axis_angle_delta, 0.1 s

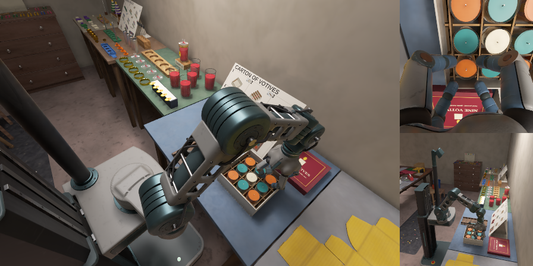R 479 -283 86, 0 0 -100, 75 66 0, 52, tips 0 -36 158, 36 0 158, 0 35 158, -36 0 157. Base. Camera 18 -337 694, 48 49 -73, 74 -67 4

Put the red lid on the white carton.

position: 1.1 -0.2 2.0; rotation: 0.00 -0.02 1.00 2.6; gripper: 5.2; thumb: 0.0 0.0 0.0; index: -0.1 0.0 0.0; middle: 0.0 0.0 0.0; ring: 0.0 0.0 0.0
base: 0.0 0.0 0.0
